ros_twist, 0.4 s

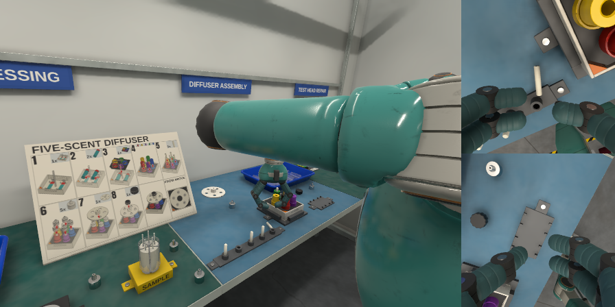R 395 -331 149, 0 1 -100, -91 -42 0, 19, tips 0 -19 146, 12 18 147, -12 18 147. L 415 -1 68, -10 6 -99, -56 -83 0, 21, tips 0 21 129, 12 -18 131, -12 -17 131. Base. Camera 2 522 436, 74 -61 -28, -63 -78 5

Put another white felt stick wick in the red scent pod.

right_twist: {linear: {x: 0.000, y: 0.000, z: 0.000}, angular: {x: 0.00, y: 0.00, z: 0.00}}
right_gripper: {position: 0.019}
right_thumb: {thumb_x: 0.000, thumb_y: 0.000, thumb_z: 0.000}
right_index: {index_x: 0.000, index_y: 0.000, index_z: 0.000}
right_middle: {middle_x: 0.000, middle_y: 0.000, middle_z: 0.000}
left_twist: {linear: {x: 0.000, y: 0.000, z: -0.040}, angular: {x: 0.00, y: 0.00, z: 0.00}}
left_gripper: {position: 0.019}
left_thumb: {thumb_x: 0.000, thumb_y: -0.010, thumb_z: 0.003}
left_index: {index_x: 0.000, index_y: 0.000, index_z: -0.001}
left_middle: {middle_x: 0.000, middle_y: 0.001, middle_z: -0.002}
cmd_vel: {linear: {x: 0.000, y: 0.000}, angular: {z: 0.000}}
